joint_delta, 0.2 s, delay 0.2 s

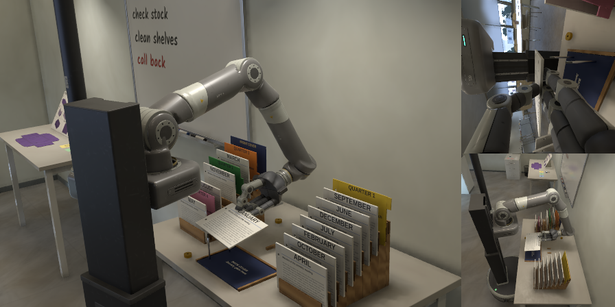R joints 3 70 -11 87 -29 119 -47, 367 -46 175, -92 24 -32, 31 -8 -95, 0, tips 0 -8 173, 30 14 189, 0 15 190, -30 16 190. Torso joints 920. Base. Camera -889 -1152 861, 71 64 -28, 66 -75 -6

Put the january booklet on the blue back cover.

R519590516420455565470500t500514493i500496499m500496499r500495499 B500500500
